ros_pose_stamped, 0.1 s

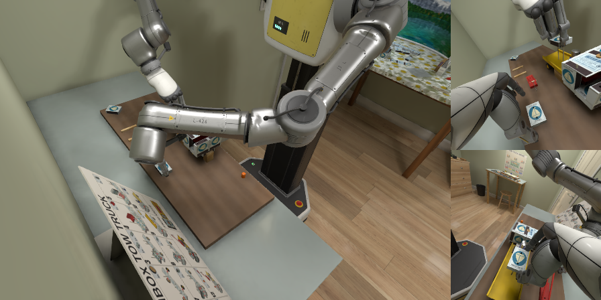R 502 -116 992, -26 2 -97, 6 100 1, 29, tips 13 19 134, 16 79 135, 7 48 68, -11 47 60. L 651 -10 913, -26 -1 -97, -2 100 -1, 56, tips 11 -2 134, 16 -101 136, 7 -47 80, -11 -44 71. Base. Camera 879 525 1535, -49 -51 -70, -77 64 7
right_pose: {position: {x: 0.5018, y: -0.1156, z: 0.9923}, orientation: {x: -0.028, y: -0.991, z: -0.007, w: 0.130}}
right_gripper: {position: 0.0289}
right_thumb: {thumb_x: 0.0133, thumb_y: 0.0185, thumb_z: 0.1339}
right_index: {index_x: 0.0160, index_y: 0.0788, index_z: 0.1351}
right_middle: {middle_x: 0.0071, middle_y: 0.0485, middle_z: 0.0677}
right_ring: {ring_x: -0.0107, ring_y: 0.0470, ring_z: 0.0602}
left_pose: {position: {x: 0.6509, y: -0.0096, z: 0.9129}, orientation: {x: 0.010, y: -0.992, z: 0.004, w: 0.130}}
left_gripper: {position: 0.0565}
left_thumb: {thumb_x: 0.0106, thumb_y: -0.0016, thumb_z: 0.1341}
left_index: {index_x: 0.0162, index_y: -0.1011, index_z: 0.1357}
left_middle: {middle_x: 0.0070, middle_y: -0.0474, middle_z: 0.0798}
left_ring: {ring_x: -0.0106, ring_y: -0.0436, ring_z: 0.0709}
base: {forward: 0.0000, left: 0.0000, turn_left: 0.000}

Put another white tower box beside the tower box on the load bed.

right_pose: {position: {x: 0.5018, y: -0.1157, z: 0.9923}, orientation: {x: -0.028, y: -0.991, z: -0.007, w: 0.130}}
right_gripper: {position: 0.0136}
right_thumb: {thumb_x: 0.0134, thumb_y: 0.0367, thumb_z: 0.1309}
right_index: {index_x: 0.0176, index_y: 0.0624, index_z: 0.1320}
right_middle: {middle_x: 0.0071, middle_y: 0.0483, middle_z: 0.0676}
left_pose: {position: {x: 0.6509, y: -0.0097, z: 0.9129}, orientation: {x: 0.010, y: -0.992, z: 0.004, w: 0.130}}
left_gripper: {position: 0.0719}
left_thumb: {thumb_x: 0.0085, thumb_y: 0.0096, thumb_z: 0.1331}
left_index: {index_x: 0.0162, index_y: -0.1120, index_z: 0.1348}
left_middle: {middle_x: 0.0070, middle_y: -0.0470, middle_z: 0.0794}
left_ring: {ring_x: -0.0106, ring_y: -0.0436, ring_z: 0.0710}
base: {forward: 0.0000, left: -0.0001, turn_left: 0.000}
